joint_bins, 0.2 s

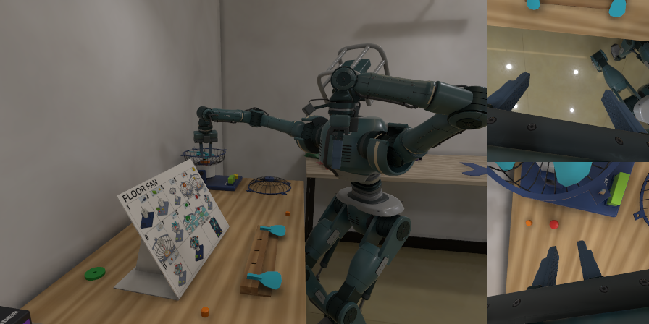R joints 113 59 -107 74 -89 101 -67, 498 -472 208, -5 -17 -98, -98 20 1, 30. L joints 150 56 -123 105 -56 101 -2, 380 291 330, 0 -1 -100, -71 -71 0, 110. Torso joints 299. Base. Camera 945 876 507, -42 -88 -23, -90 44 0

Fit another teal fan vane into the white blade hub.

121 114 134 136 140 129 194 69 128 128 128 128 128 128 128 255 128 128 128 128
